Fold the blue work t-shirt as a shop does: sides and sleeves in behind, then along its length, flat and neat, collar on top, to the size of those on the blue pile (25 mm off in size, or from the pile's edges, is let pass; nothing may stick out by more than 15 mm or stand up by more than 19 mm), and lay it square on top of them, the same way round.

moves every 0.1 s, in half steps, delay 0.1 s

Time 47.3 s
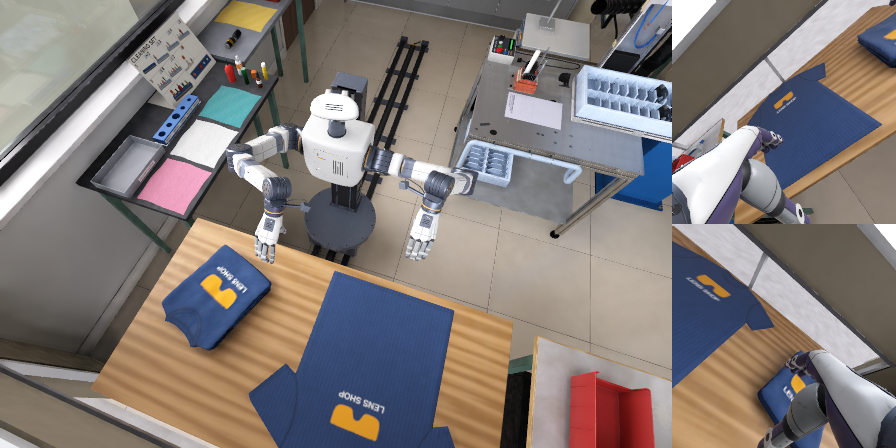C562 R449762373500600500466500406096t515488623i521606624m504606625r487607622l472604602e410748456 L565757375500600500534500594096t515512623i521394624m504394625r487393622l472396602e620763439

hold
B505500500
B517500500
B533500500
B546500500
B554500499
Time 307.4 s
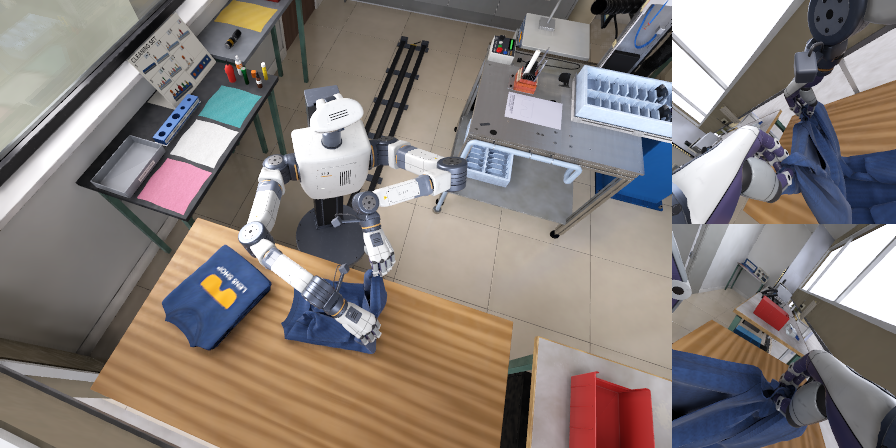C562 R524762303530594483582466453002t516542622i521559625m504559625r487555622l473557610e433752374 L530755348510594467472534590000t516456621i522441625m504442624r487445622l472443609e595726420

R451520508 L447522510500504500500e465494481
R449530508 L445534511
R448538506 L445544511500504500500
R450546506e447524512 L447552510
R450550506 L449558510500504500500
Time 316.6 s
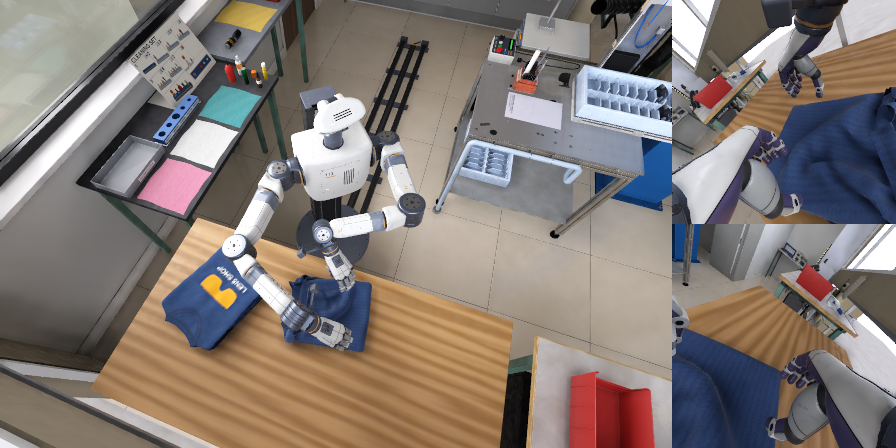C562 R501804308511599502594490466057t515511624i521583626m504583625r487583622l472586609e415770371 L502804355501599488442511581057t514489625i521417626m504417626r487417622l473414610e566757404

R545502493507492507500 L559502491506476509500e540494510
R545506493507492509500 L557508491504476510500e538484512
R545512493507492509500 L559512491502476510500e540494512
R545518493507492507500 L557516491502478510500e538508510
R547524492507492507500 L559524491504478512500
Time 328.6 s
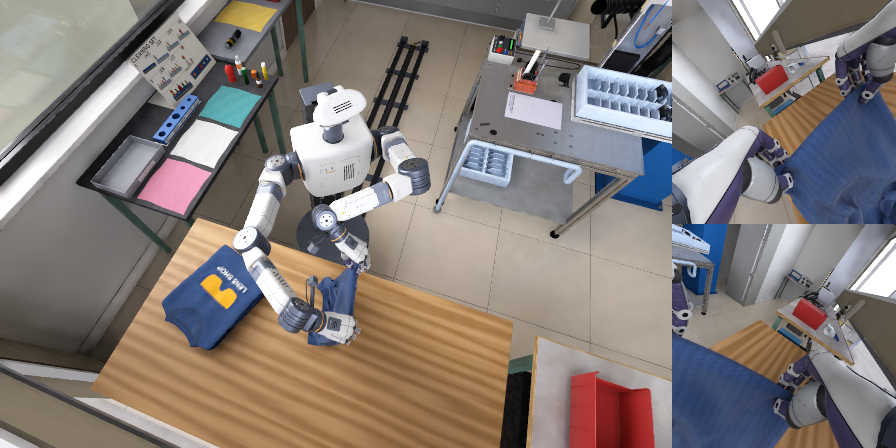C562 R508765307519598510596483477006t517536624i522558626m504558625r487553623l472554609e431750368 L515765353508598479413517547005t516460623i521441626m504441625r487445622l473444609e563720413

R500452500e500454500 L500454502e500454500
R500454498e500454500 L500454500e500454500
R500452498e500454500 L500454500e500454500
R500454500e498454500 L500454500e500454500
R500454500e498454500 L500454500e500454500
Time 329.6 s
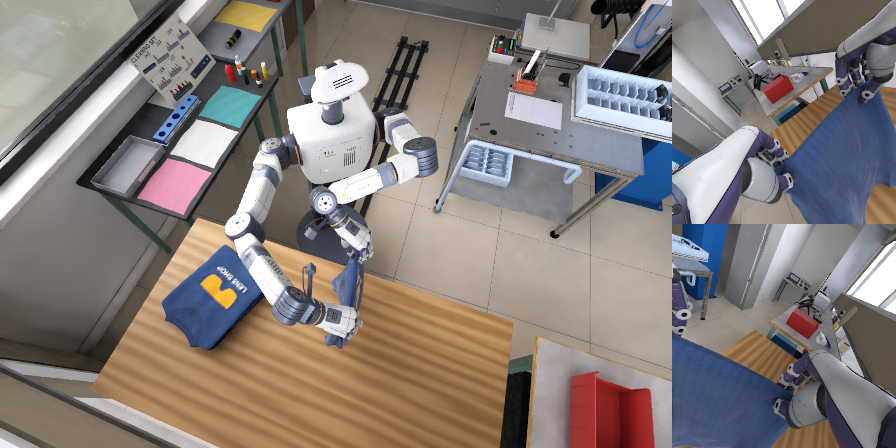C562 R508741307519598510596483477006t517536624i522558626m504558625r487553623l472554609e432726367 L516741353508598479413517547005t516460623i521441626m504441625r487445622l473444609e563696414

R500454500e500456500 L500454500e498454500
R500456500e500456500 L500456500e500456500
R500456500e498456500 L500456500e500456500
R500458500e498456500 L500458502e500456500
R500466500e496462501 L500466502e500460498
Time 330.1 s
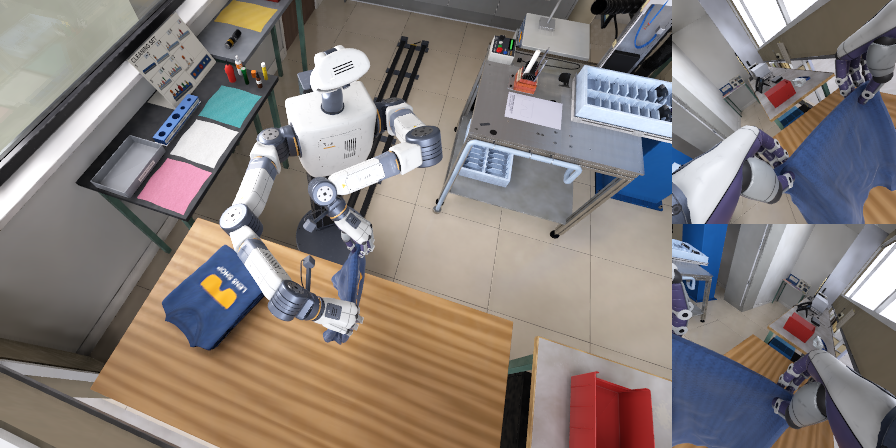C562 R508729307520598510596483477006t517536624i522558626m504558625r487553623l472554609e432714367 L515729353508598480413517547005t516460623i521441626m504441625r487445622l473444609e563684414

R500476500e496472501 L500476500e500470498
R500488500e498486500 L500488500e500484498
Re500498500
hold
hold
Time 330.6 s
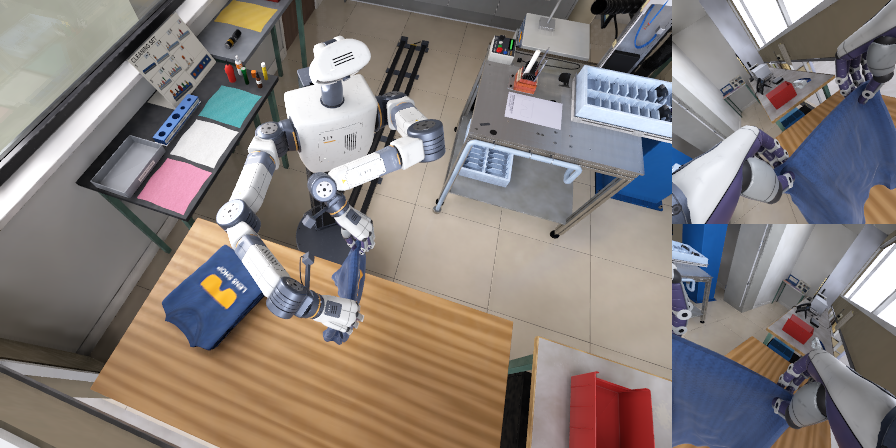C562 R508725307519598510596483477006t517536624i522558626m504558625r487553623l472554609e431709367 L516725353508598480413517547005t516460623i521441626m504441625r487445622l473444609e563678413

hold
hold
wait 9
R500498500500502500500 L502498500
R500498500500504498500 L506498499500502500500
R500498500500506498500 L512498498500506498500
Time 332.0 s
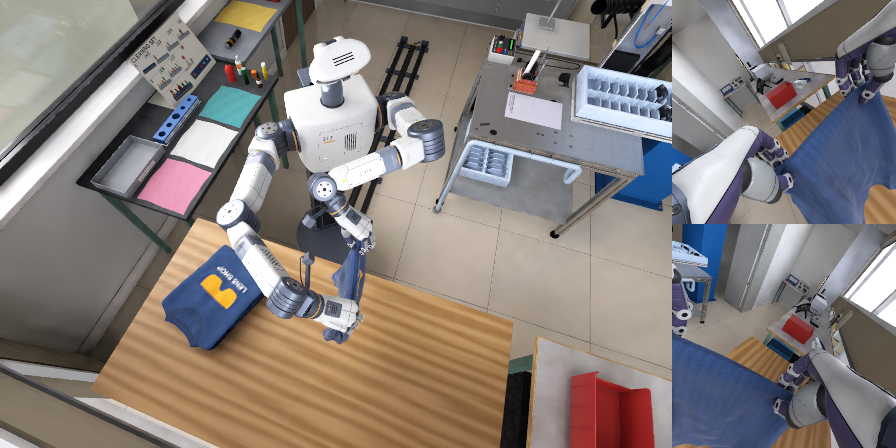C562 R508725307520598510596483477006t517536624i522558626m504558625r487553623l472554609e431709367 L516725353508598480413517547005t516460623i521441626m504441625r487445622l473444609e563678413

R502498498500510498500 L518498497500510498500
R504496497499514496500 L523496494499514496500
R502494498499516496500 L531494491499516496500
R502494498499518496500 L535494488497518496500
R504494497497522494500 L538494486497522496500
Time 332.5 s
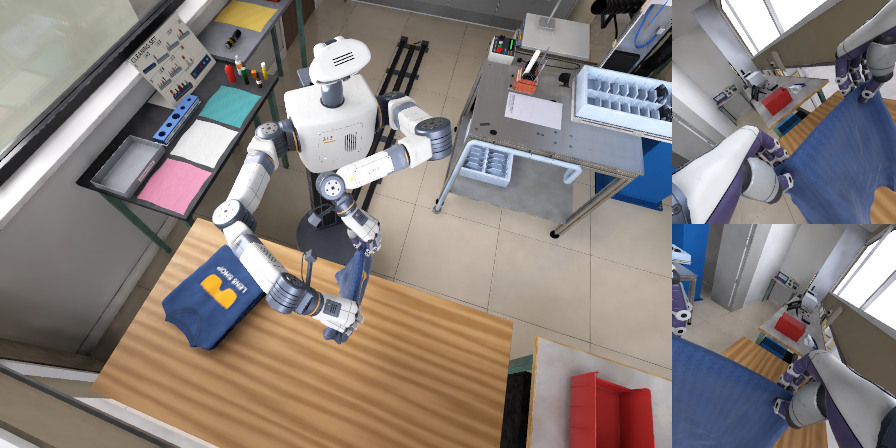C562 R509724306523597508593481468006t517536624i522558626m504558625r487553623l472554609e427710368 L521724352508597479419519555005t517460623i521441626m503441625r487445622l473444609e569677415

R506494499497522494500 L541494487499522494500
R506494499497522494500e473492508 L540494486499522494500t500487496
R504494499499522494500 L540494484497522494500
R504492501497524494500 L540494484497522496500l500501500
R504492501497524496500 L540494484497522496500t500487495i499511496
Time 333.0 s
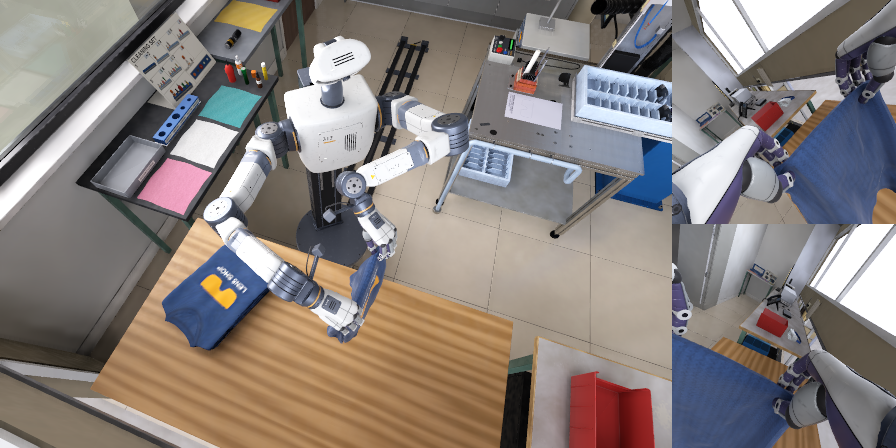C562 R510723305528596501584476451006t516537624i522558626m504558625r487553623l472554609e421709370 L530723348508597475432523569005t517460623i521440626m503441625r487445622l473444609e581677419

R506492501497522496500 L538492484495524497500m501504499r500502500e546500525
R507494503497522494500 L538494484495524497500
R509494503497522494500 L538492482495522495500
R507494505495522497500 L540494482497522494500i500512496m500504498
R507494503495522497500 L537494480497522496500t499487495
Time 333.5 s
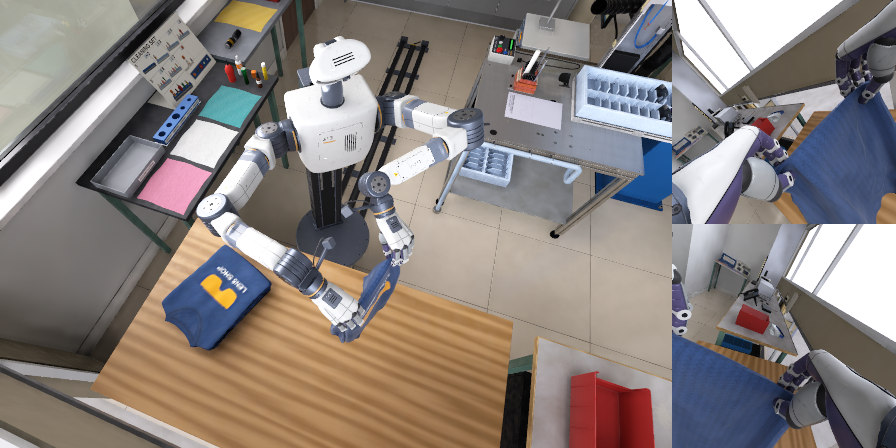C562 R512721305531595493571471436006t516537624i522558626m504558625r487554623l472554609e416707372 L540722343506596471448528581004t518460623i520440626m504441625r487446622l473444609e593679424

R509494505495522497500 L537494480495522497500
R511494506497524496500 L537494480495522497500
R511494506497524496500 L537494480495524497500
R511494506495524497500 L537494478495524497500
R511494506495522497500 L535494476495522497500
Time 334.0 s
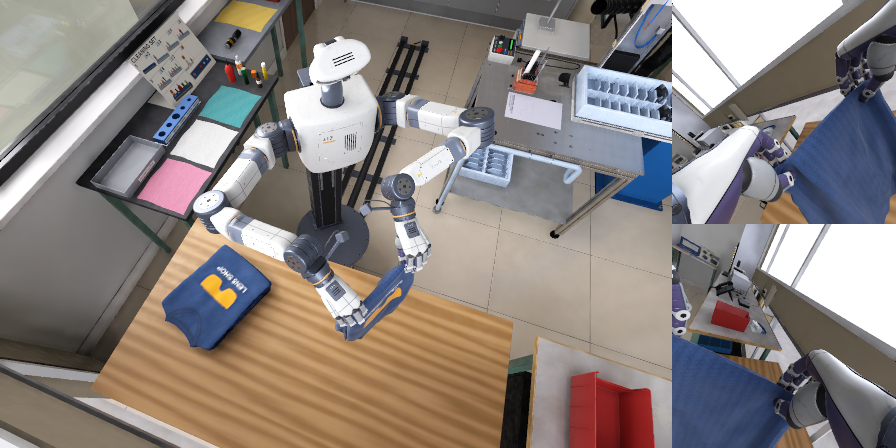C562 R514720306532593483556467424006t515537624i522558626m504558625r487554623l472554609e415704373 L549720337504594467466532589004t518460623i521440626m504441625r487446622l473444609e603683430

R511494508495522497500 L535494476495522497500e527512520
R511494508495522497500 L535494476494522499500
R513494508496522499500e514484498 L533494479494522499500
R513494508496522499500e518484497 L531494479496520499500
R513496508496520499500e518486497 L527494479496518499500
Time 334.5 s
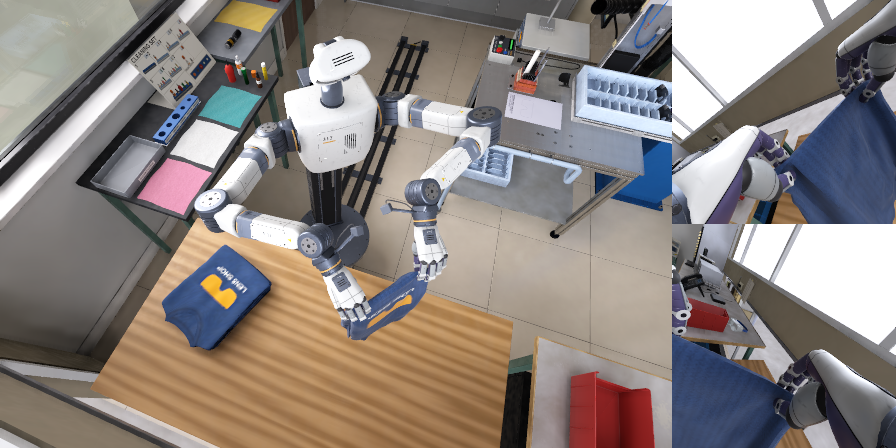C562 R517718308530592473539463416006t515537624i522558626m504558625r487554623l472554609e417702372 L558719331499593463485536592004t518460623i521440626m504441625r487446622l473444609e611687434

R509496507498516498500 L522496484496516499500
R507496503498512498500 L516496487496512499500
R505498503498508500500 L511498490498508498500
L505498495
R500498502500502500500 L502498498500502500500
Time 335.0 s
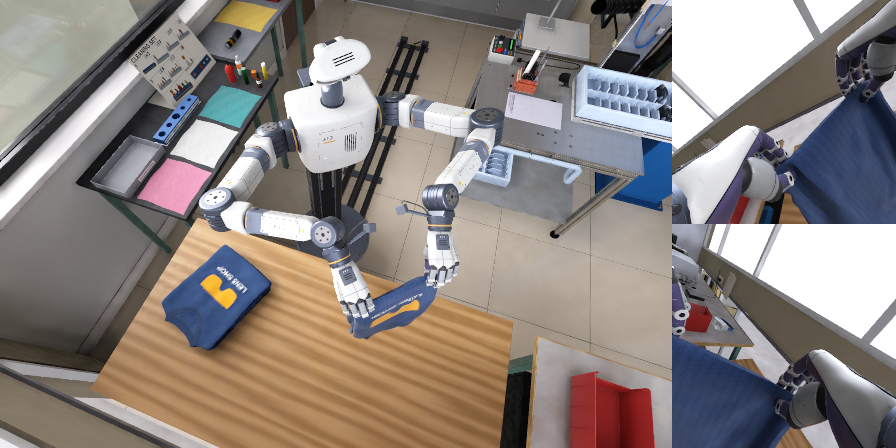C562 R519717309527590467528460413006t515537624i522558626m504558625r487554623l472554609e421700371 L563718327496592461497539592004t518460623i521440626m504441625r487446622l473444609e614690436

R500498500
hold
L500500502
hold
hold
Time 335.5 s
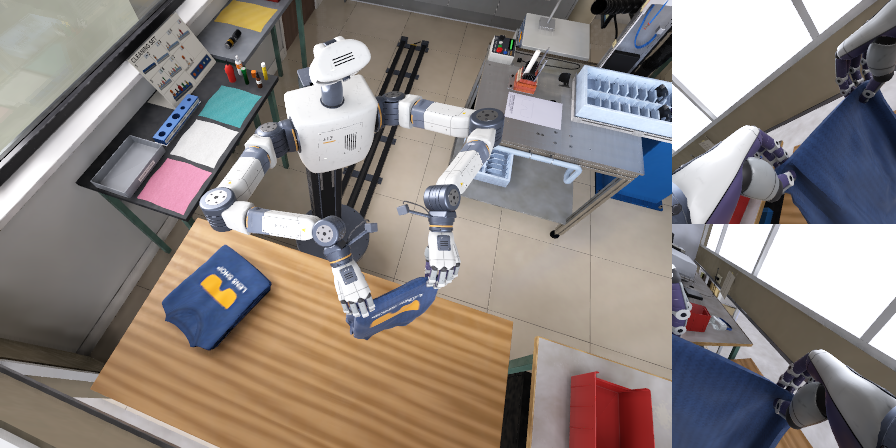C562 R520717309527590467527460412006t515537624i522558626m504558625r487554623l472554609e421699371 L563718327495592461498539592004t518460623i521440626m504441625r487446622l473444609e614690436

B500500499
B500500494
B500500485
B500500475
B500500465
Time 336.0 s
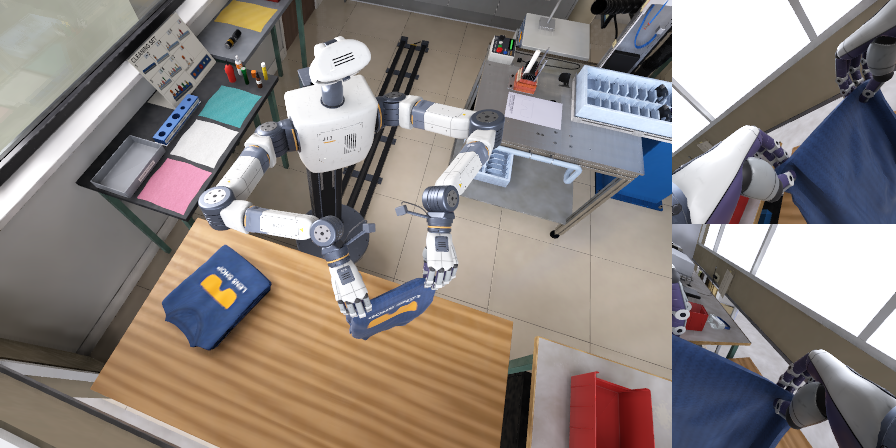C562 R516717308526591466525460412006t515537624i522558626m504558625r487554623l472554609e419699373 L561718326494592461500539592004t518460623i521440626m504441625r487446622l473444609e613690434

B500500456
B500500449
B500500441
B500500435
B500500430
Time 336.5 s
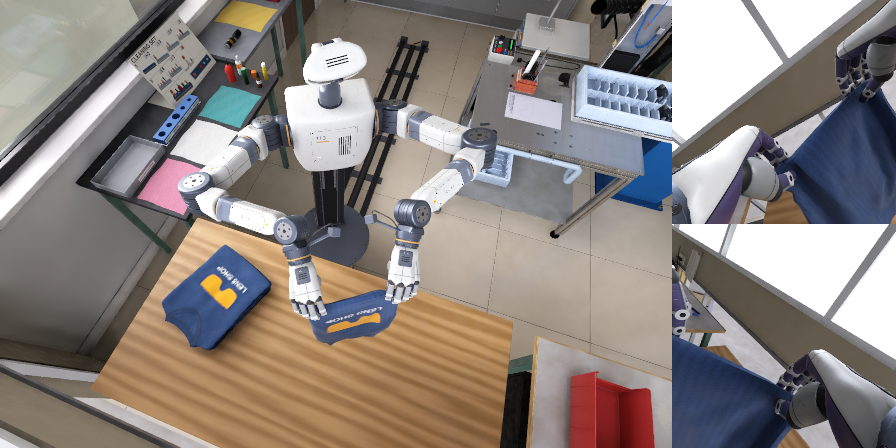C562 R486717307520590462510460409006t514537624i522558626m504558625r487554623l472554609e401699387 L532718316488592463515539591004t519460623i521440626m504441625r487446622l473444609e602690414

B500500426
B500500421
B500500419
B500500417
B500500418
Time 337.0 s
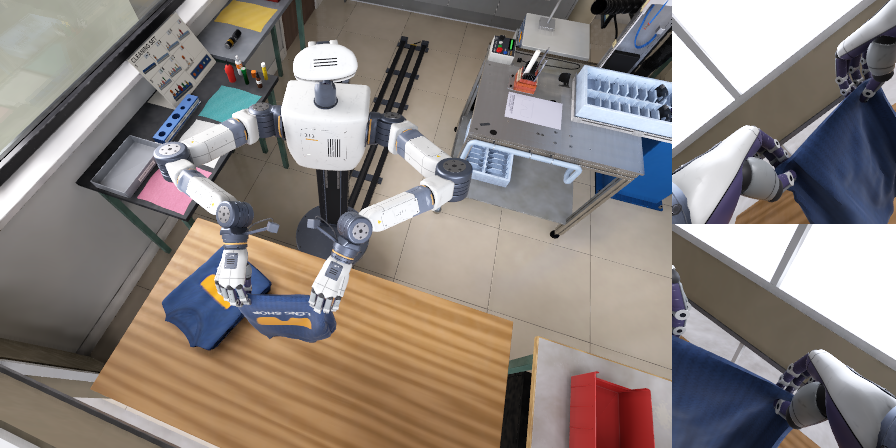C562 R436717316509590458484460410006t514537624i522557626m504558625r487554623l472554609e377699417 L483718312478592468540539583004t519460623i521440626m504441625r487446622l473444609e577690386

B500500420
B500500423
B500500425
B500500431
B500500436
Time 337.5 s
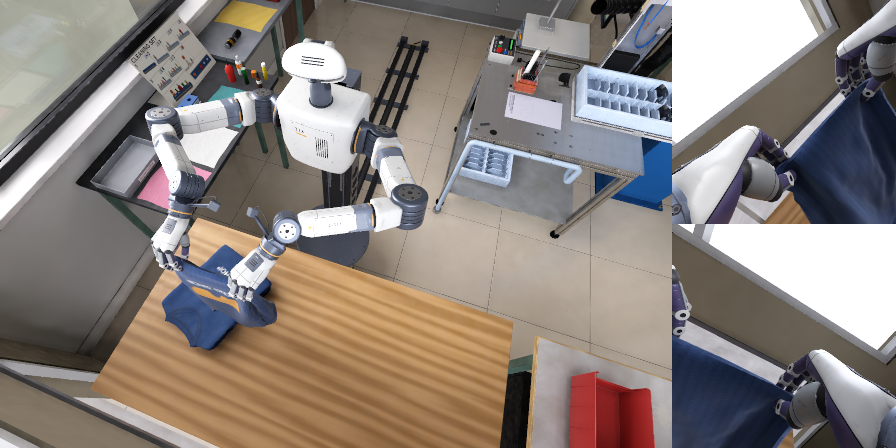C562 R388717341496590457458460419006t514537624i522557626m504558625r487554623l472554609e362699454 L432718323470592476563539568004t519460623i521440626m504441625r487446622l473444609e544690366

B500500442
B500500450
B500500459
B500500467
B500500476
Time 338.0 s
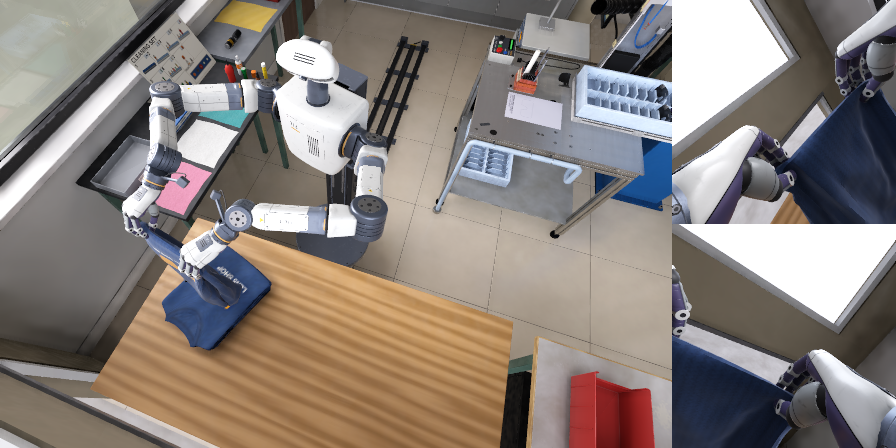C562 R361717365488590459442460429006t514537624i522557625m504558625r487554623l472554609e358699482 L400718339465592482575539553004t519460623i521440626m504441625r487446622l473444609e519690358

B500500486
hold
hold
B500500500
hold
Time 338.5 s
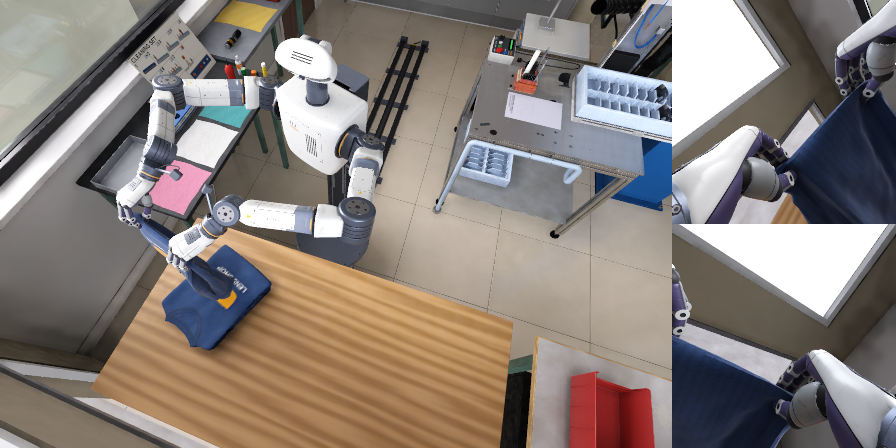C562 R355717372486590460439460432006t514537624i522557625m504558625r487554623l472554609e358699488 L393718343464592484578539550004t519460623i521440626m504441625r487446622l473444609e513690357

hold
hold
hold
hold
hold
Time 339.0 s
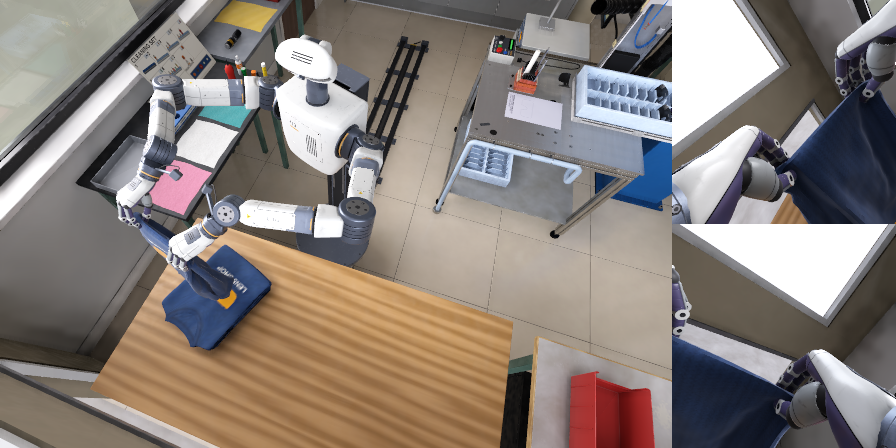C562 R355717372486590460439460432006t514537624i522557625m504558625r487554623l472554609e358699488 L393718344464592484578539550004t519460623i521440626m504441625r487446622l473444609e513690357

hold
hold
hold
hold
hold
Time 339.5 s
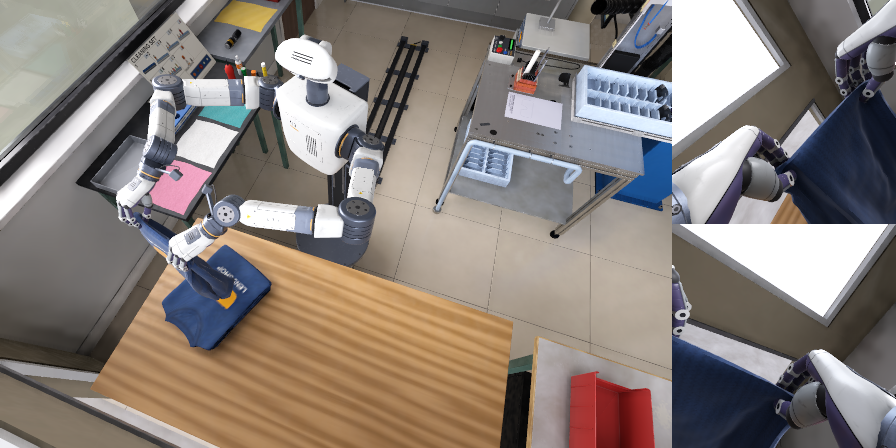C562 R355717372486590460439460432006t514537624i522557625m504558625r487554623l472554609e358699488 L393718344464592484578539550004t519460623i521440626m504441625r487446622l473444609e513690357

hold
hold
hold
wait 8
R500500498 L500500498
R497502494498500500500 L497502492498500500500
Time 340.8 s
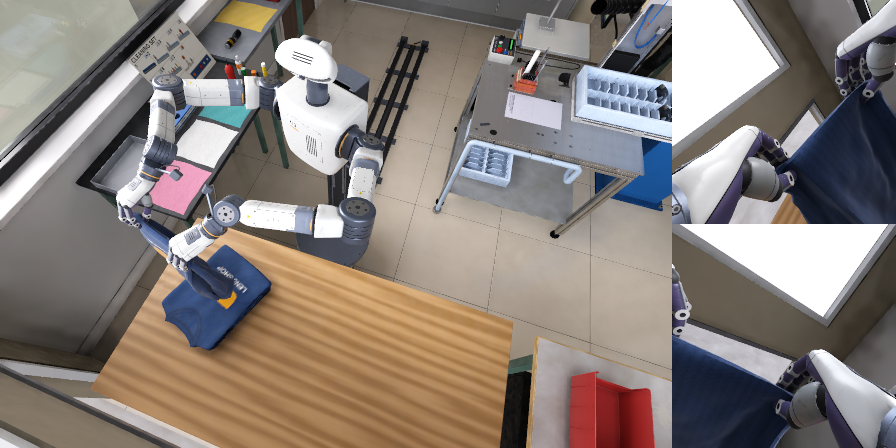C562 R355717372486590460439460432006t514537624i522557625m504558625r487554623l472554609e358699488 L393718344464592484578539550004t519460623i521440626m504441625r487446622l473444609e513690357

R494504487 L494504487
R489504480496502503500 L489506480496500503500
R485506472495502505500 L485508472495502505500
R484510466495502505500 L482508464495502505500
R482510462493502505500 L481508458495502505500
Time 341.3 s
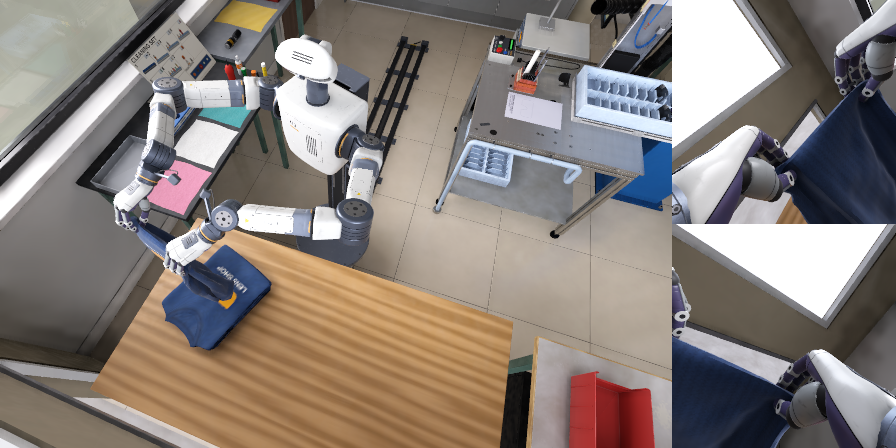C562 R353718368484589458439457433006t514537624i522557625m504558625r487554623l472554609e359701485 L391719340463591482577541548004t519460623i521440626m504441625r487446622l473445609e511692357

R480510461493502505500 L479510457493502505500
R480510461493500505500 L479510457493502505500
R480510461493502505500 L477510459493500505500e482512501
R480510461493502505500 L479510459493500507500e482510501
R480512461493502505500 L479510459493502507500
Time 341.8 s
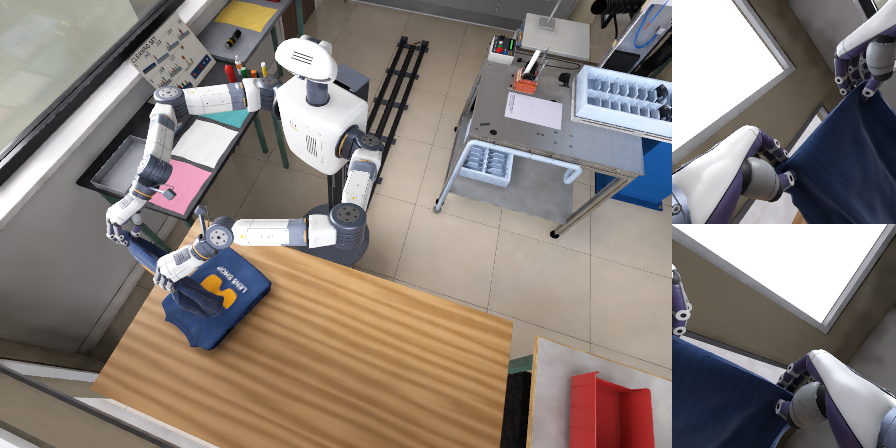C562 R348721358480586453441451436006t514537624i522557625m504558625r487554623l472554609e360704478 L386721329459588477576547545004t519460623i521440626m504441625r487446622l473445609e507696356

R480510461491502507500e512506472 L481510456493502505500
R479510459491502507500e513508470 L479510457491500506500
R479508459493502505500 L479508457491500506500
R480510461493502505500 L479510457493502507500
R480510461493502505500 L479510457493502507500
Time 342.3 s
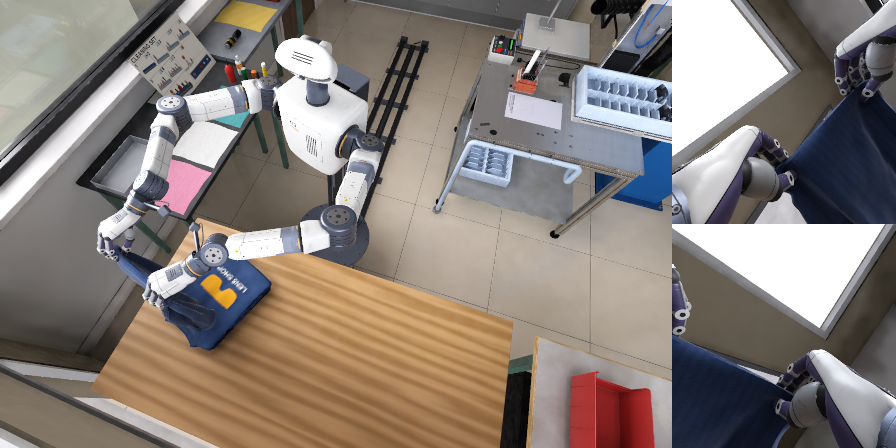C562 R342724347475582448442444440006t514537624i522557625m504558625r487554623l472554609e364707470 L380724318454584472574553541004t519460623i521440626m504441625r487446622l473445609e501700357

R480510461493502507500 L479510459493502507500
R480510461493502507500 L479510457493500505500
R480510461491502506500 L479510457493500505500
R480512461491502506500 L477510457493502505500
R480510461493502505500 L479508457493502507500
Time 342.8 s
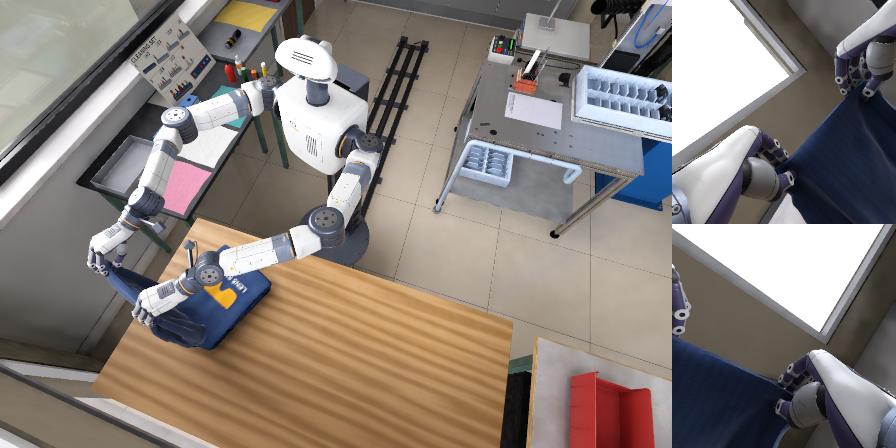C562 R337726336470577444445438444006t514537624i522557625m504558625r487554623l472554609e369711460 L374727306450580468572559536004t519460623i521440626m504441625r487446622l473445609e493705359

R482508460493502505500 L479508459493502507500
R482508462493502505500 L482506460493500505500
R485506470495502505500 L483506466493500505500
R486506478495500505500 L486506474
R492504485 L491506483496500503500
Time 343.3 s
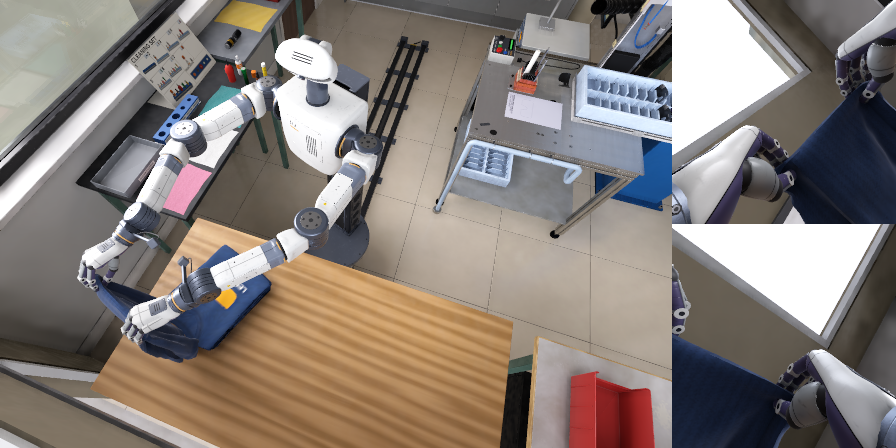C562 R332728327466573440447433449006t514537624i522557625m504558625r487554623l472554609e377715450 L369728296446576465569565532004t519459623i521440626m504441625r487446622l473445609e481713364

R494502491 L496504490
hold
L502498498498500500500
L500498500
hold
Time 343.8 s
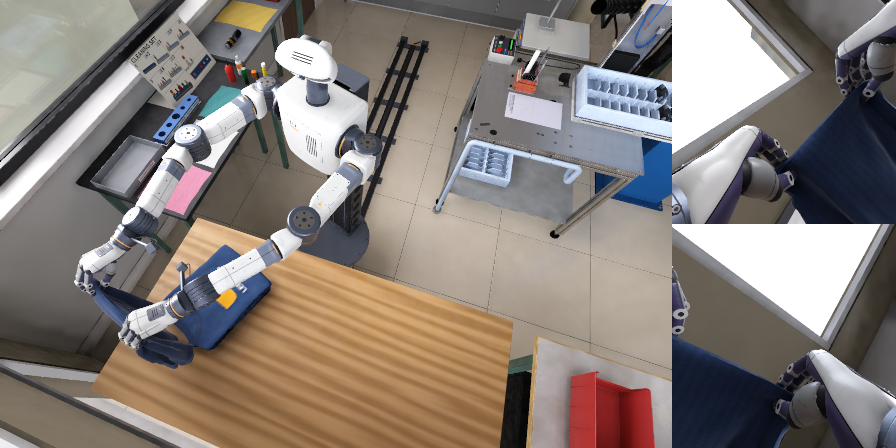C562 R331729324466571439448431449006t514537624i522557625m504558625r487554623l472554609e380716446 L368729294445575463569566531004t519459623i521440626m504441625r487446622l473445609e476716367

hold
hold
hold
hold
hold
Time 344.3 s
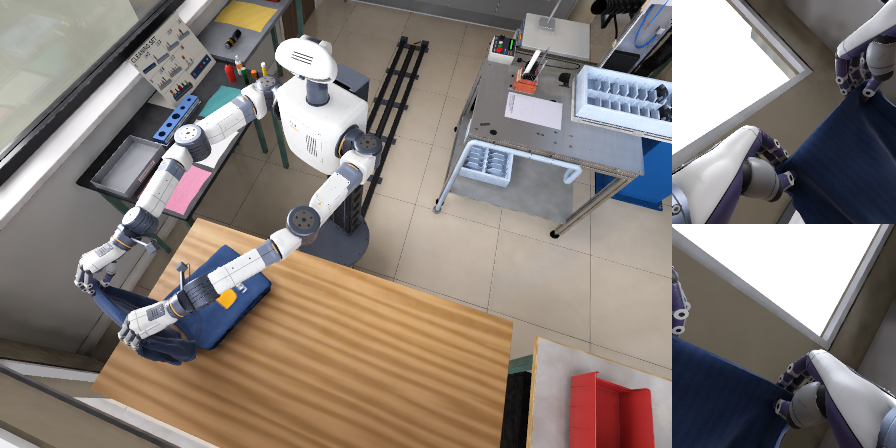C562 R331729324465571439448431450006t514537624i522557625m504558625r487554623l472554609e380716446 L367729294445575463568566531004t519459623i521440626m504441625r487446622l473445609e476716367

hold
hold
hold
hold
hold
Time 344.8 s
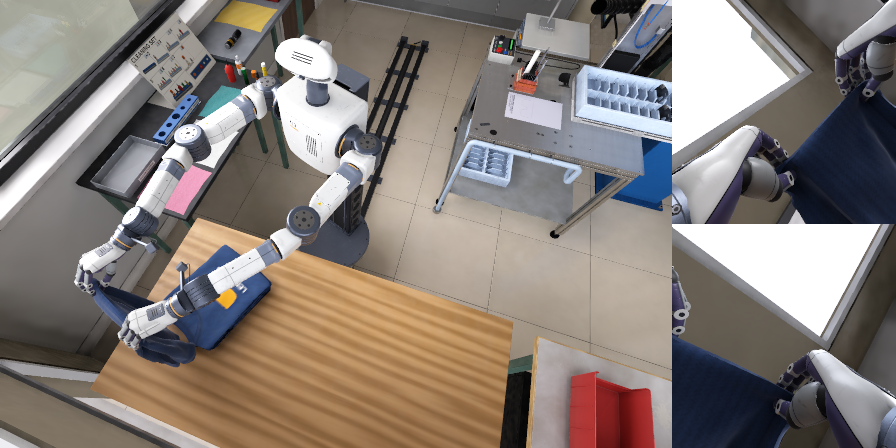C562 R331729324465571439448431450006t514537624i522557625m504558625r487554623l472554609e380716446 L367729294445575463569566531004t519459623i521440626m504441625r487446622l473445609e476716367

hold
hold
hold
hold
hold
hold
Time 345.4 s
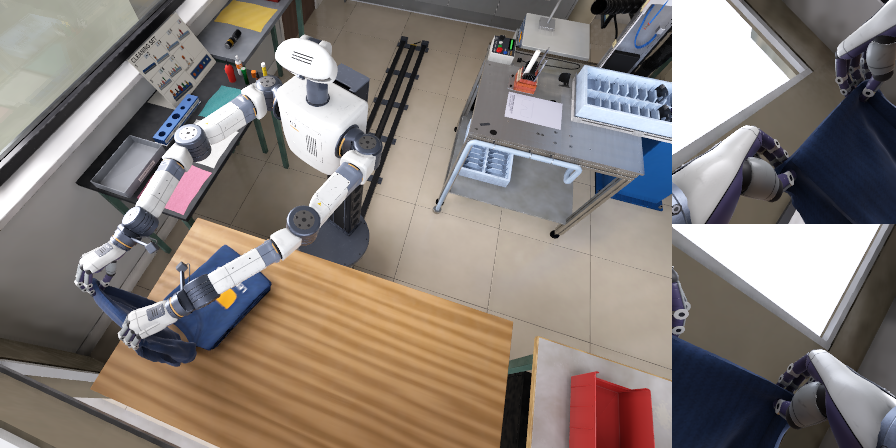C562 R331729324465571439448431450006t514537624i522557625m504558625r487554623l472554609e380716446 L367729294445575463569566531004t519459623i521440626m504441625r487446622l473445609e476716367

hold
R500502500 L500502500
R500508500 L500508500
R500516500 L500516500
R500522502 L502522502
R500528502e495510505 L502528502
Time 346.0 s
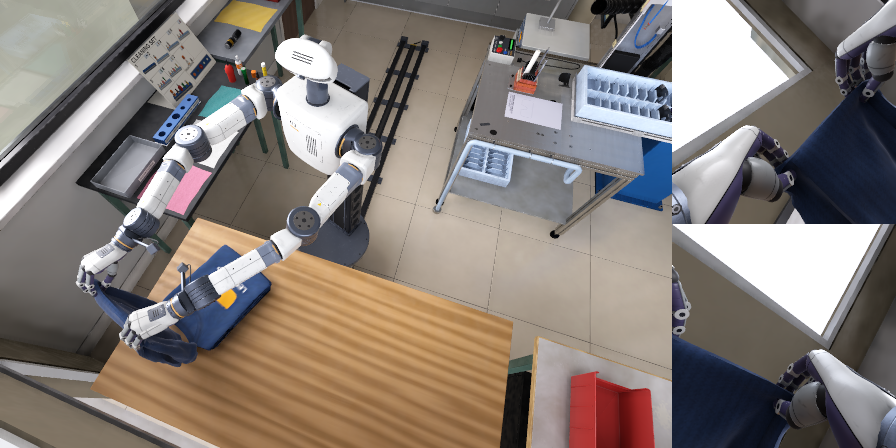C562 R331731324466571439448431450006t514537624i522557625m504558625r487554623l472554609e380717446 L367731294445575463569566531004t519459623i521440626m504441625r487446622l473445609e476717367

R503532504e495512505 L504530501
R505530505e492512511 L505528505
R508524511500502500500 L507524509e525500482
R513516518 L513514516e541482475
R520508523 L522508523502500498500e552464471
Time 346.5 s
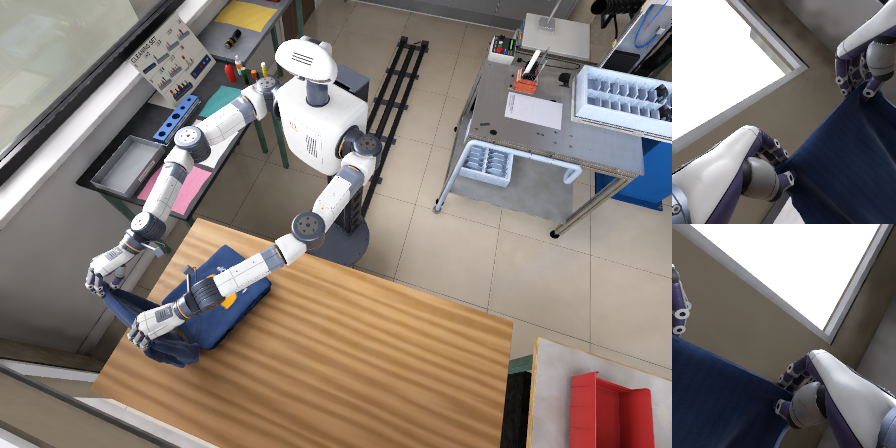C562 R332738326465571439447431450006t514537624i522557625m504558625r487554623l472554609e378720448 L368739295445575463568566531004t519459623i521440626m504441625r487446622l473445609e480720364

R523508531502500498500 L527512532e556476469
R528506534 L530512538504500497500e562504470
R530506538504500497500 L531508540504500499500e562528472
R533508539 L532506537504500499500
R535512541504500497500 L535510541
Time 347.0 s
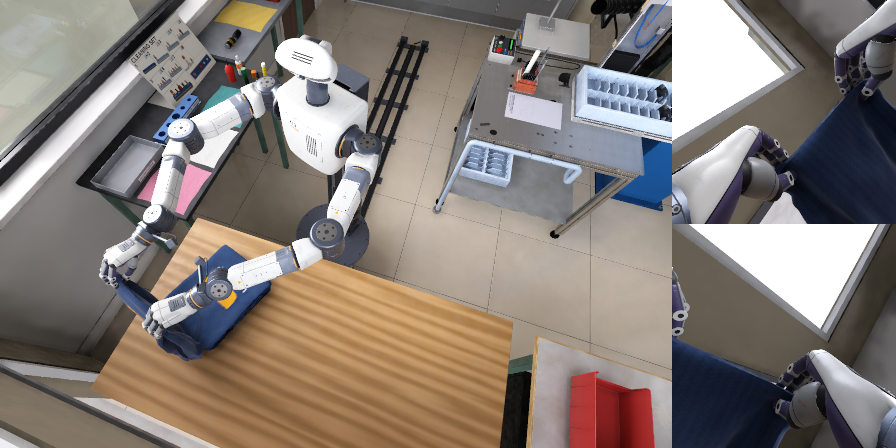C562 R339740334466573440446433449006t514537624i522557625m504558625r487554623l472554609e370720458 L375741303446576464569564532004t519459623i521440626m504441625r487446622l473445609e494718357

R537514543 L537512543502500498500
R537520543502500498500 L537520543
R535526541 L535524541
R530528538502498498500 L533528539502502500500
R530530538 L530530538
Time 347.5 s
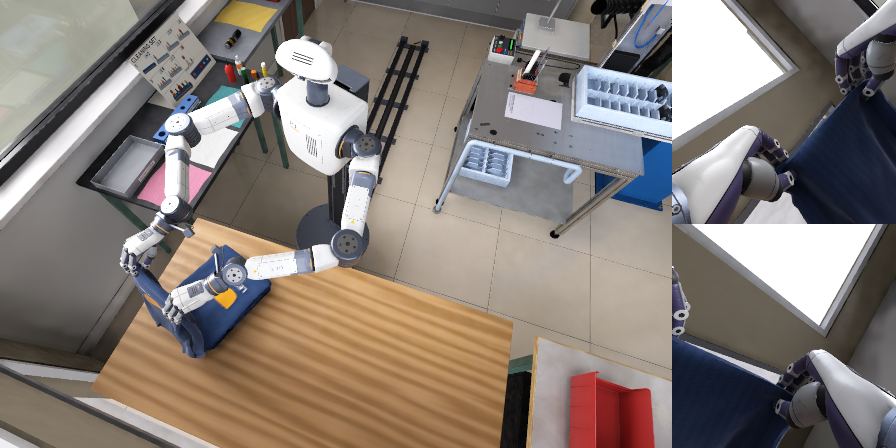C562 R348745345467574441446434448006t514537624i522557625m504558625r487554623l472554609e364724467 L384746314447577465570563533004t519459623i521440626m504441625r487446622l473445609e508727353

R530530538502500500500e488508526 L530532538
R532532537e490512526 L530532538
R532532535e492516524 L532532537
R532534535e492522526 L532534535
R528534536e493518521 L530534536
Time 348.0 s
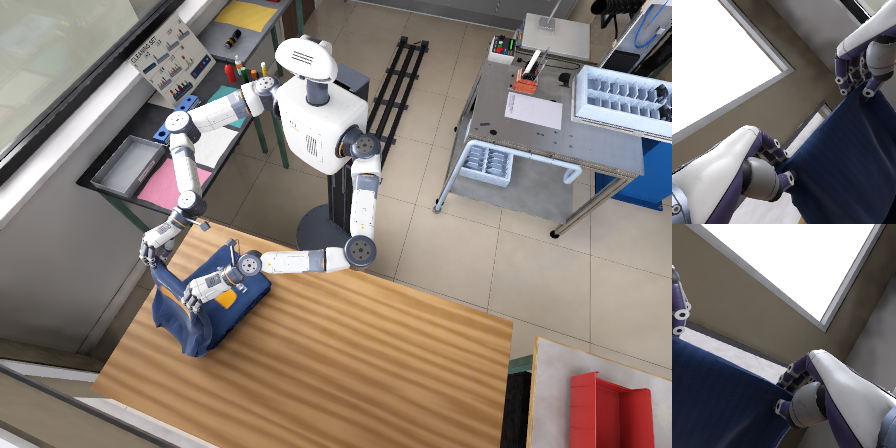C562 R357754355467574442446435447006t514537624i522557625m504558625r487554623l472554609e361729476 L393755325447577466570563533004t519459623i521440626m504441625r487446622l473445609e519736353

R528534534 L528534534
R530538534 L528536536
R530538534 L528538534
R528538534 L528538534
R528538534 L528538534
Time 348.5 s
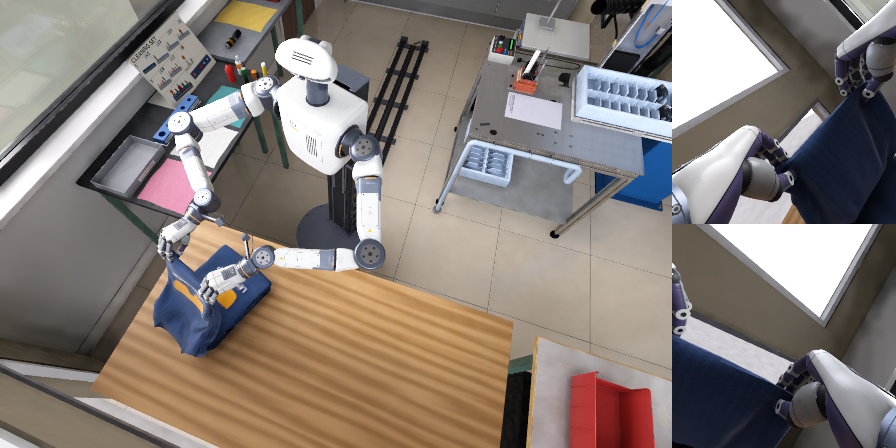C562 R363763363467574442446435447006t514537624i522557625m504558625r487554623l472554609e360734480 L400763332447577466570563533004t519459623i521440626m504441625r487446622l473445609e525743355

R527540532e499518516 L528538534
R527540532e500518514 L527540532
R527540532e500518514 L527542532
R527540532 L525542532
R525542530498500500500 L525542530
